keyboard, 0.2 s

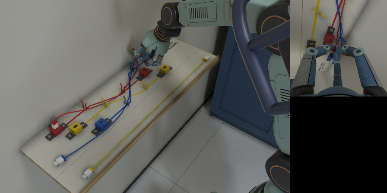R -2 650 853, -38 86 34, -63 -51 59, 9, tips 0 -23 147, 7 -3 139, -6 -2 139. Base. Camera 728, 0 70 71, 100 0 0

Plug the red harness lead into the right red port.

> k1 q1 z5
